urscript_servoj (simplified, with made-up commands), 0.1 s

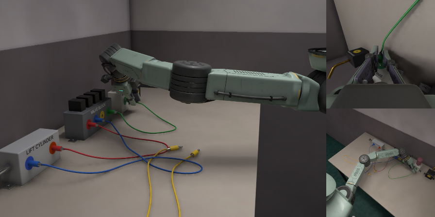R joints -25 95 89 66 51 66 -34, 855 -259 51, -1 -68 -74, 1 74 -68, 11. Torso joints 578. Base. Camera 409 936 380, 26 -93 -28, -96 -27 0
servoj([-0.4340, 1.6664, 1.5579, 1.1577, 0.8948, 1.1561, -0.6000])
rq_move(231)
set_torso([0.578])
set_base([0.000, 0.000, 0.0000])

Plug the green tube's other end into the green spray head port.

servoj([-0.4202, 1.6608, 1.5565, 1.1255, 0.8965, 1.1579, -0.5833])
rq_move(255)
set_base([0.000, 0.000, -0.0002])
